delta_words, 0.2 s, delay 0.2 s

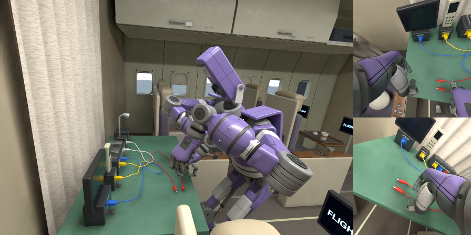R 76 528 759, -5 100 0, -99 -5 -9, 12, tips 17 28 107, 18 66 107, 6 43 74, -10 40 66. L 49 375 613, 16 93 34, 75 -34 57, 13, tips 17 -27 106, 17 -67 108, 7 -44 74, -10 -40 66. Base. Camera 569, 2 29 96, 100 -6 0

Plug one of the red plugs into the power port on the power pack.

R left 3 down 2 near 4 tipaway 0 close 1t500500500i500500500m500500500r500500500 L right 0 close 1t500499501i500500500m500500499r500500500
